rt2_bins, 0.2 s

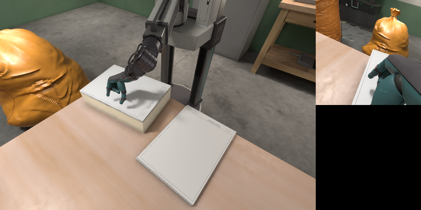R 628 128 142, 40 4 -91, 10 -100 0, 40, tips 15 7 122, 15 88 122, 6 36 87, -8 31 79, -18 32 70. Camera 903 603 656, -52 -43 -74, -64 77 0

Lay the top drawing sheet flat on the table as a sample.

0 127 129 125 130 129 128 145 128 128 128 128 128 128 128 128 128 128 128 128 128 128 128
